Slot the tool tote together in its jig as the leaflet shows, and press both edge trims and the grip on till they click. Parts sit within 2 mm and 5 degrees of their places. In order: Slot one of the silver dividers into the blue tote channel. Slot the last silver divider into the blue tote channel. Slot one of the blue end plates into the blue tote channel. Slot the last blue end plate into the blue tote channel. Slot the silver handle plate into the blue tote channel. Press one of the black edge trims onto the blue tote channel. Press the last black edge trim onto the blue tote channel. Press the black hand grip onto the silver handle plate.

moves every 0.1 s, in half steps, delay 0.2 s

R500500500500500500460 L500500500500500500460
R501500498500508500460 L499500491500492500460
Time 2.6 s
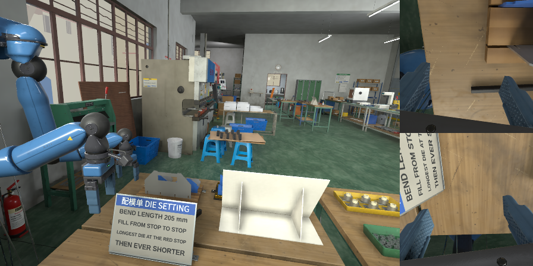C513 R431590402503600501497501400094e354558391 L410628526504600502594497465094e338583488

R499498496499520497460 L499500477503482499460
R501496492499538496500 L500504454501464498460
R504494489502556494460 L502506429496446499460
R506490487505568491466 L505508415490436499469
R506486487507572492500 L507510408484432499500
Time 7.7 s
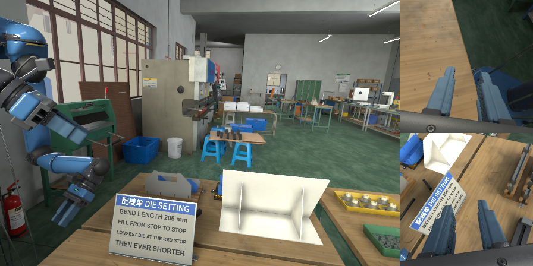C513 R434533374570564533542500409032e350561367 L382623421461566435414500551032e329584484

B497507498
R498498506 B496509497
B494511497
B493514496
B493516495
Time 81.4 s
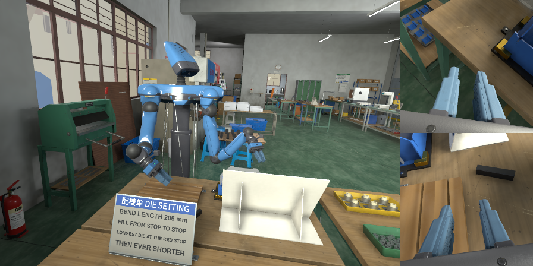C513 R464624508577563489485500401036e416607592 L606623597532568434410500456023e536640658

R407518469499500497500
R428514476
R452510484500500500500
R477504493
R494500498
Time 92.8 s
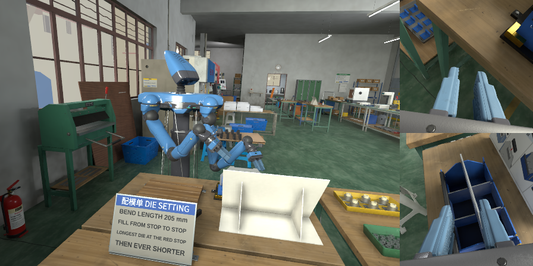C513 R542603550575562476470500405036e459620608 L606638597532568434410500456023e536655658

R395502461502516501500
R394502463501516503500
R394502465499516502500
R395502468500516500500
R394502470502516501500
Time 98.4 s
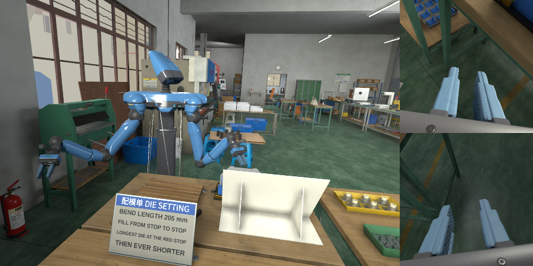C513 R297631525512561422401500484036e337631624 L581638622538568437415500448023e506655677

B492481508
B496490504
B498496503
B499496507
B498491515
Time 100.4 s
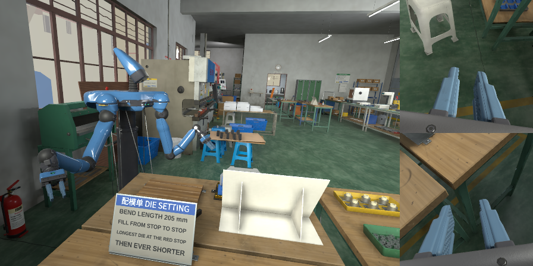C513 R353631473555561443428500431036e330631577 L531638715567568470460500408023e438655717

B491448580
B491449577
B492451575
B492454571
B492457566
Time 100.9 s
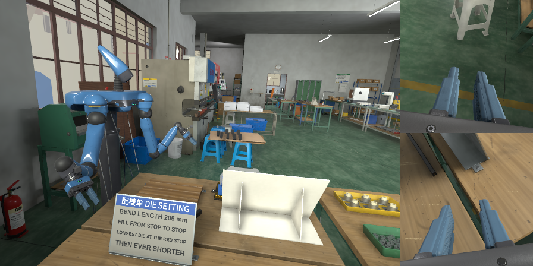C513 R397631462569561462453500412036e343631554 L492638747573568492490500401023e403655720

B492460561
B493464557
B494468550
B494472543
B495477536
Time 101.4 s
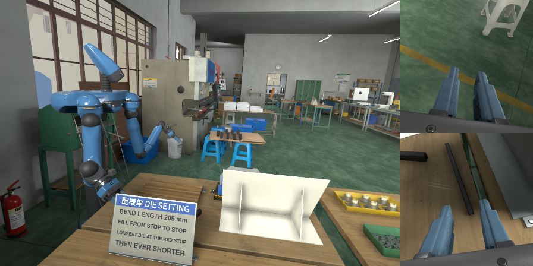C513 R433631463577561481476500403036e358631539 L455638763573568511515500401023e375655715

B496482529
B497486521
B498491513
hold
hold
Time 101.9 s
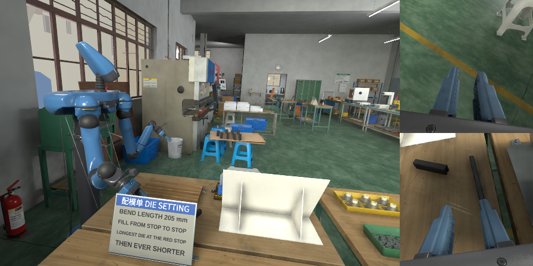C513 R451631467578562491489500401036e367631533 L434638767571568520527500404023e361655709

hold
hold
hold
hold
R509506492
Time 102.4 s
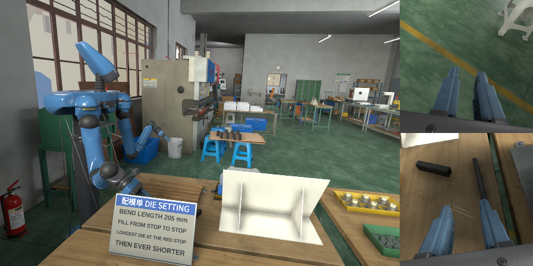C513 R453631468578562492489500401036e368631533 L433639768571568521528500404023e360655709

R519512487
R532526479500498500500
R540540469
R543548466500498500500
R540548469500498500500
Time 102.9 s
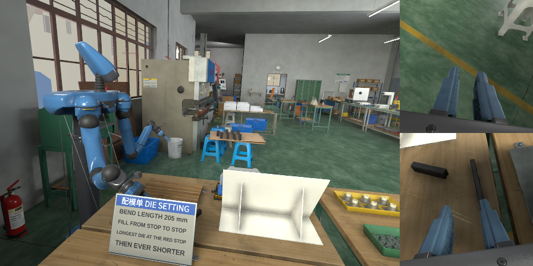C513 R455633466578561492490500401036e370629531 L433638768571568521528500404023e360655709

R528538480500498500500
R514528490
R504514495
R501504498
hold
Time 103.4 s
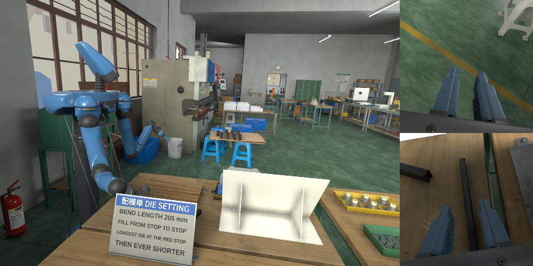C513 R465645458579562494492501400036e375621527 L433638767571568521528500404023e360655709

hold
hold
hold
R501500503
hold
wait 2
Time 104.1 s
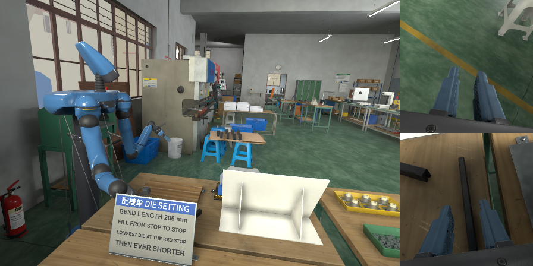C513 R466646458579562494492500400036e375621527 L433638768571568521528500404023e360655709

R503504499
R507510498
R513518498
R515522499
R513518498
R509514499
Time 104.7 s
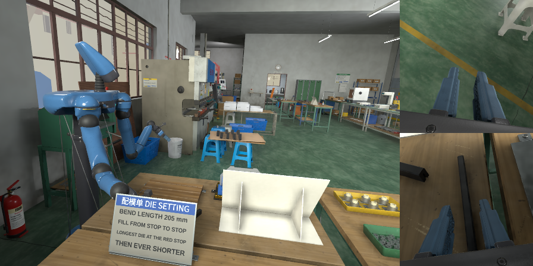C513 R468649458579562494492500400036e376620527 L433638768571568521528500404023e360655709

hold
hold
R500498500500500500464
R500500500
hold
hold
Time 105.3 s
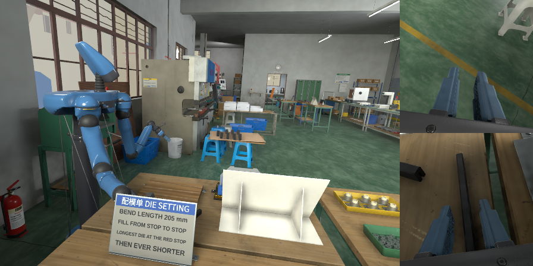C513 R470652458579562494492500400036e377619526 L433638768571568521528500404023e360655709

hold
hold
hold
hold
hold
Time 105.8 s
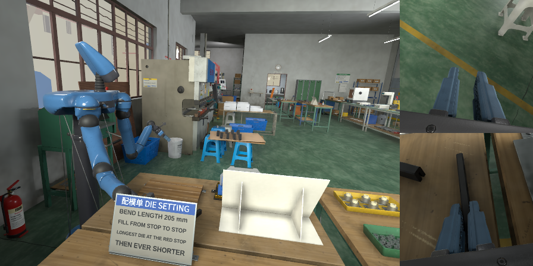C513 R470652458579562494492500400012e377619526 L433638768571568521528500404023e360655709

hold
R497480501
R495458503
R481434506500504500500
R465416510500506500500
R451410515499506502500
R442410517499508502500
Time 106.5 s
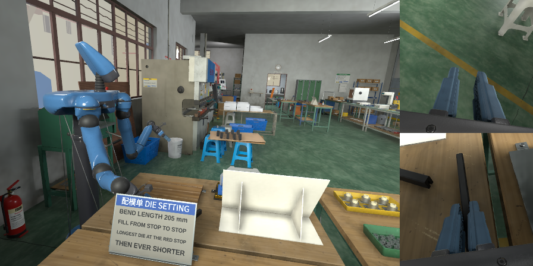C513 R467641459578562492490500400011e376620527 L433638767571568521528500404023e360655709

R436414515501510503500
R435416512502510501500
R439412501502510501500
R446408486502510501500
R456406469500510500500
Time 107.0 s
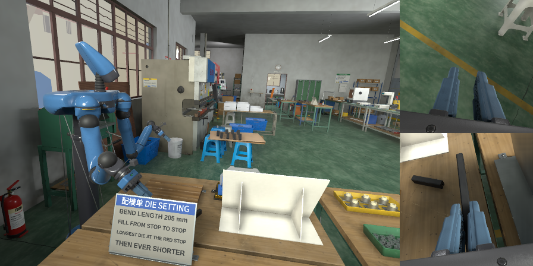C513 R452619462577563486482500402011e371625528 L433638768571568521528500404023e360655709

R464408455498510499500
R469412446499512497500
R475418448499512497500
R480434458501508498500
R488456473501506498500
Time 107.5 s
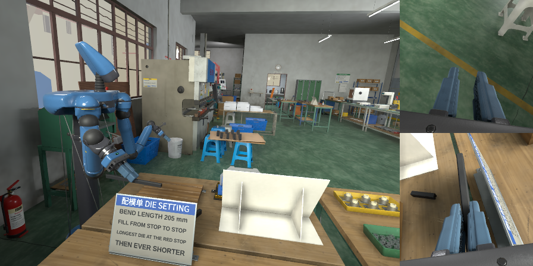C513 R439592452575562477471500404011e369613517 L433638767571568521528500404023e360655709

R494478487
hold
R500498500
hold
hold
B501506501
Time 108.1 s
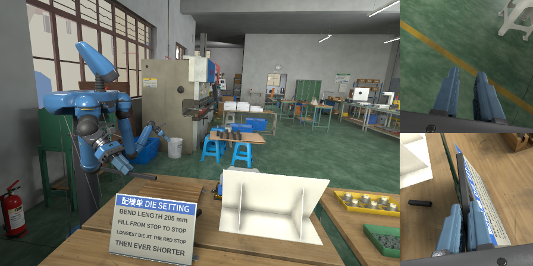C513 R437584447575561475468500405011e369605512 L433638768571568521528500404023e360655709

B503516501
B505527502
B507536503
R503494511497500501500 B509545504
B511553504
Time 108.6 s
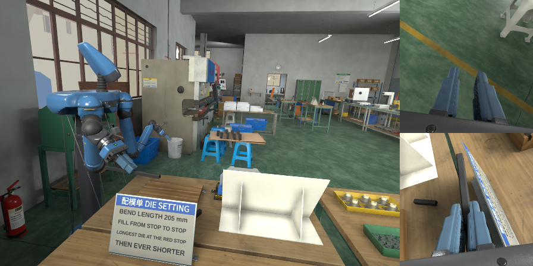C513 R441585454575561476468501405011e371605518 L435638775571568521529500404023e362655715

R501498503 B512558504
B512561504
B512563505
B512564505
B512562505
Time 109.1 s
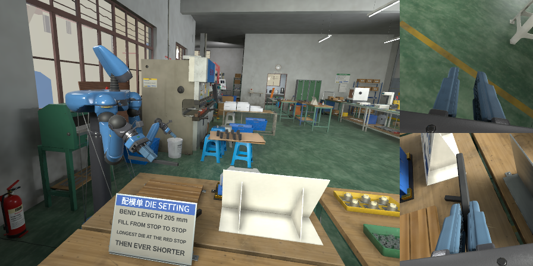C513 R455584487575561476470500405011e384605548 L444638807570568522530500405023e371655744

B511558505
B510552504
B509544503
B508535503
B505526502
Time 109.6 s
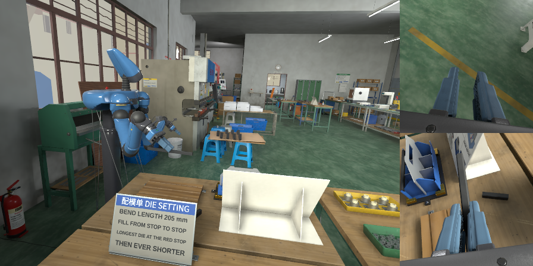C513 R468584521575561477471500404011e397605580 L452639841570568523532500405023e380655776

B503516501
hold
B503499501
B508497502
B514497503
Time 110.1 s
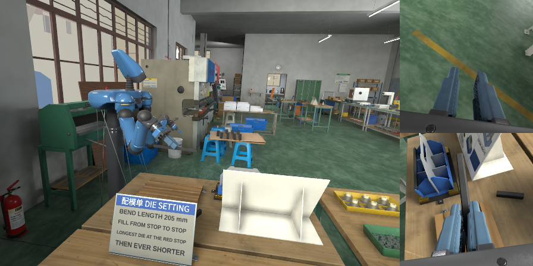C513 R472584531576561478472500404011e401605593 L454639851570568523532499405023e384655789

B518496505
B522495506
B526495507
B530494507
B533492508
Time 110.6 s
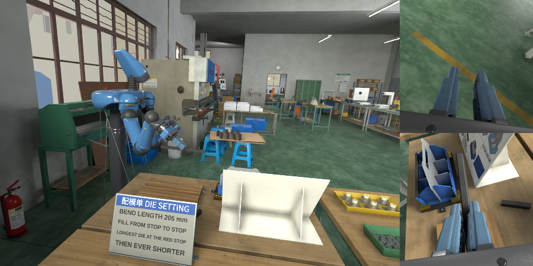C513 R485584529576561479474500404011e411605590 L461639849569568525534500406023e391655786

B536492509
B538492510
B539491510
B539491510
B540491510
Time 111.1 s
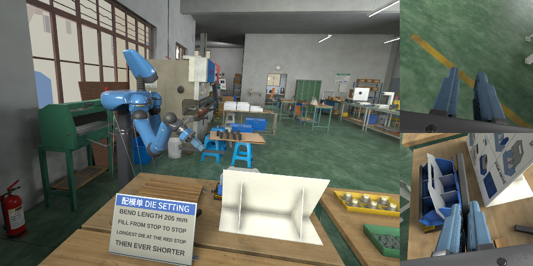C513 R510584528577561482477500403011e434605587 L475638847568568527537500407023e407655782

B539491510
B538492510
B537493509
B534493508
B531493508
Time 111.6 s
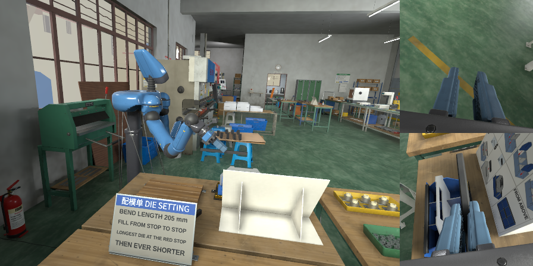C513 R539584527577561485481500402011e460605583 L492638844567568530541500409023e425655777

B528493508
B524494506
B519496505
B514497504
B510498503
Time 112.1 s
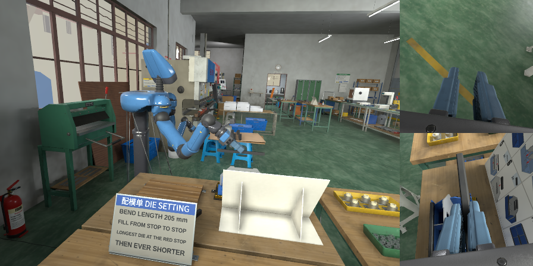C513 R559584527578562487483500401011e480605581 L504638843566568532543500410023e440655774

hold
hold
hold
hold
hold
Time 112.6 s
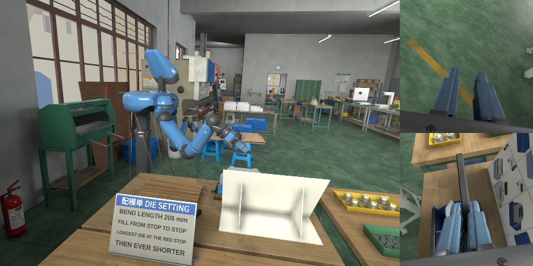C513 R564584528578561487484500401011e485605581 L506638843566568532544500410023e444655773

hold
R501518498
R501540498
R501570496
R502592494
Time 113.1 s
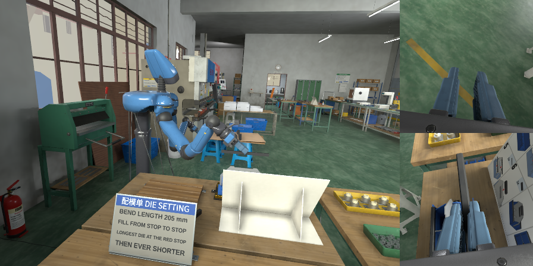C513 R564587528578562487484500401011e485606581 L506638843566568532544500410023e444655773

R502604494
R503606497
R503606497
R501600496
R499576497500502500500
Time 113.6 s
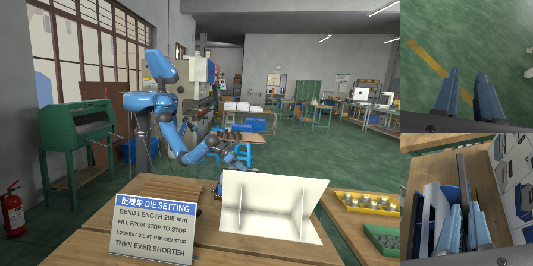C513 R564611526578561488484500401011e480619588 L506638843566568532544500410023e444655773

R501550498
R500524500
hold
R500498500
hold
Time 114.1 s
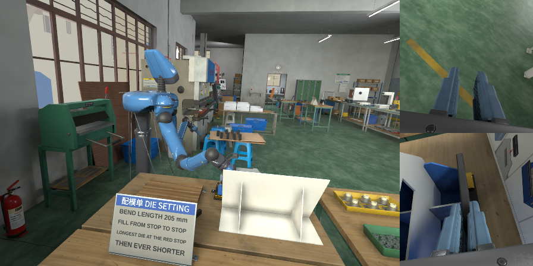C513 R564629526578561487483500401011e477627593 L506638843566568532544500410023e444655773

R500500500
R498504499
R497510501
R497512501
R500510500
R500510500
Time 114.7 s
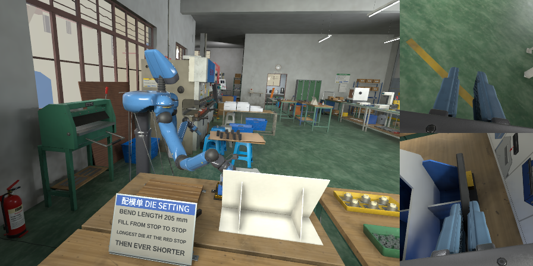C513 R564630526578561487483500401011e477627593 L506638843566568532544500410023e444655773

R500510500
R500512500
R500512500
R498514499
R500512500
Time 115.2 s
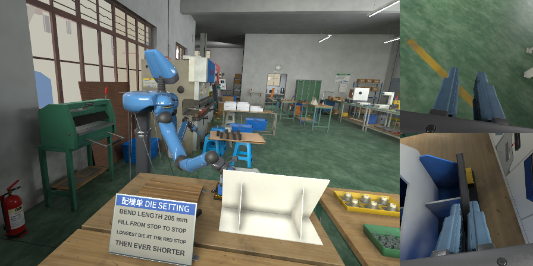C513 R564634526578561487483500401011e476628594 L506638843566568532544500410023e444655773

hold
hold
hold
R500504500500500500521
R500500500
hold
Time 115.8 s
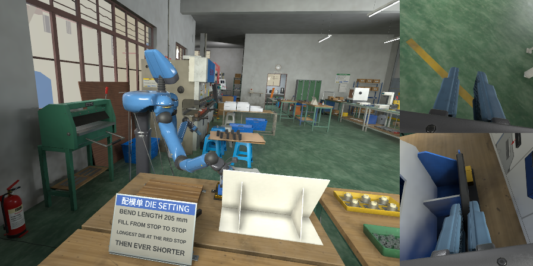C513 R564635526578561487483500401011e476629594 L506638843566568532544500410023e444655773

hold
hold
hold
R500498500
hold
hold
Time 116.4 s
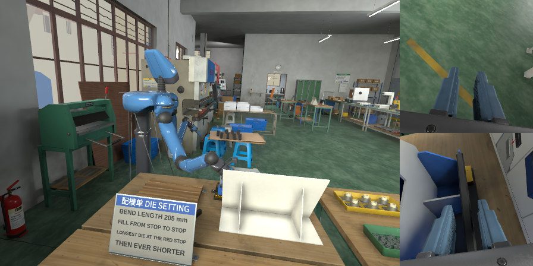C513 R564635526578561487483500401032e476629594 L506638843566568532544500410023e444655773

hold
hold
hold
R498498499
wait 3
R501480498500500500508
R503458497
R502428494
R500406494500498500500
R494396487494498504500
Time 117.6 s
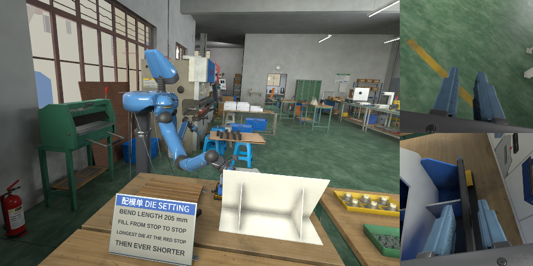C513 R564630525578561487483500401032e477627593 L506638843566568532544500410023e444655773

R485398480487498508500
R476412471479498514500
R470434463472498520500
R468456458471498524500
R468472458472498527500
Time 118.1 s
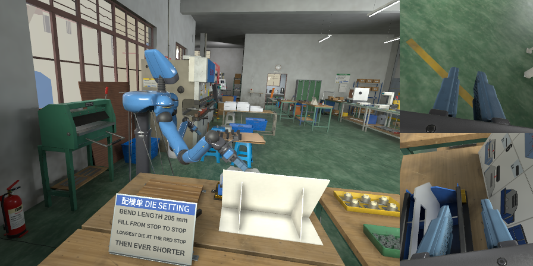C513 R562606522575563483485492401040e482614584 L506638843566568532544500410023e444655773

R465484459474496527500
R465490459474496527500
R462496460474496527500
R462498462476496528500
R462502462478494529500
